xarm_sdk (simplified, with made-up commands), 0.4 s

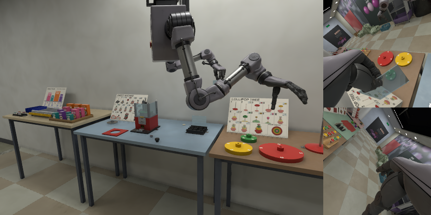R 480 -354 354, 5 -39 -92, 70 -64 30, 96, tips 15 -12 123, 26 105 124, 5 106 125, -16 106 122, -40 102 103. L 431 349 419, 2 -8 -100, -42 90 -8, 0, tips 15 -42 124, 21 -54 125, 5 -54 125, -12 -43 56, -28 -40 51. Base. Camera -110 -1130 524, 6 98 -20, 100 -7 -4
right.set_servo_cartesian([479.7, -353.5, 353.8, 161.7, 13.9, 42.9])
right.set_gripper_position(850)
right.move_thumb(15.0, -12.1, 123.1)
right.move_index(25.9, 105.4, 124.4)
right.move_middle(5.0, 106.3, 125.3)
right.move_ring(-16.1, 106.2, 121.7)
right.move_little(-39.7, 102.0, 103.2)
left.set_servo_cartesian([430.8, 349.0, 419.4, -175.3, -0.7, -155.3])
left.set_gripper_position(0)
left.move_thumb(14.5, -41.5, 124.2)
left.move_index(21.0, -53.9, 125.3)
left.move_middle(5.0, -54.0, 125.2)
left.move_ring(-11.8, -42.7, 55.6)
left.move_little(-27.8, -40.5, 50.8)
base.move(0.0, 0.0, 0.0)

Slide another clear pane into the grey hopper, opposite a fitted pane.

right.move_thumb(15.0, -12.0, 123.1)
left.set_servo_cartesian([430.7, 349.3, 419.3, -175.3, -0.7, -155.3])
left.move_thumb(17.8, -64.0, 114.5)
left.move_index(20.0, -41.0, 119.7)
left.move_middle(5.0, -44.2, 120.5)
left.move_ring(-11.6, -42.7, 55.5)
left.move_little(-27.4, -39.8, 51.3)
base.move(-24.3, 10.0, 1.8)
